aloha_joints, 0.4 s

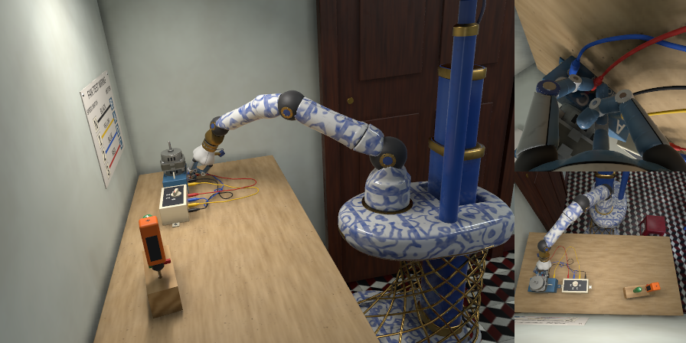R joints 27 56 -19 59 36 36 -152, 682 -411 30, 52 -23 -82, -2 96 -28, 14, tips 0 -19 138, -18 -10 95, 5 1 138. Torso joints 414. Base. Camera 606 1127 664, -11 -91 -39, -98 16 -10
[0.466, 0.981, -0.323, 1.035, 0.630, 0.620, -2.658, 0.10, 0.000, -0.019, 0.138, -0.018, -0.010, 0.095, 0.005, 0.001, 0.138, 0.414, 0.000, 0.000, 0.000]

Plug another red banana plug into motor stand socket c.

[0.467, 0.987, -0.321, 1.023, 0.631, 0.623, -2.658, 0.15, 0.000, -0.037, 0.141, -0.018, -0.010, 0.096, -0.001, 0.001, 0.142, 0.414, 0.000, 0.000, 0.000]
